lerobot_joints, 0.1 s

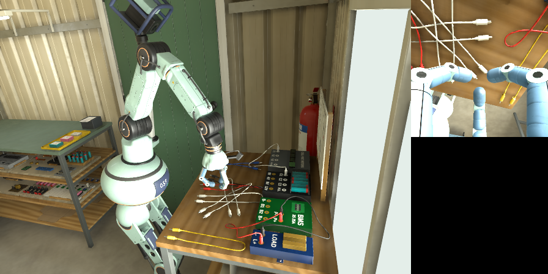R joints 24 22 108 7 43 73, 428 -181 135, 3 3 -100, -20 -98 -4, 24, tips 0 -20 133, 17 10 133, -18 10 132. Torso joints 299. Base. Camera 714 -1020 711, -33 86 -39, 94 32 -9
{"j1.pos": 24.0, "j2.pos": 22.4, "j3.pos": 108.1, "j4.pos": 7.4, "j5.pos": 43.2, "j6.pos": 72.5, "grip.pos": 17, "thumb_x.pos": 0.0, "thumb_y.pos": -20.1, "thumb_z.pos": 132.8, "index_x.pos": 16.9, "index_y.pos": 10.3, "index_z.pos": 132.9, "middle_x.pos": -17.5, "middle_y.pos": 10.0, "middle_z.pos": 132.3, "t1.pos": 298.9, "forward.pos": 0.0, "left.pos": 0.0, "turn_left.pos": 0.0}

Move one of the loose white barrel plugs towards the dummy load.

{"j1.pos": 22.2, "j2.pos": 17.2, "j3.pos": 119.0, "j4.pos": 5.4, "j5.pos": 38.6, "j6.pos": 64.1, "grip.pos": 17, "thumb_x.pos": 0.0, "thumb_y.pos": -20.5, "thumb_z.pos": 132.7, "index_x.pos": 17.3, "index_y.pos": 10.1, "index_z.pos": 132.9, "middle_x.pos": -17.6, "middle_y.pos": 9.9, "middle_z.pos": 132.6, "t1.pos": 298.9, "forward.pos": -0.2, "left.pos": -0.2, "turn_left.pos": 0.0}
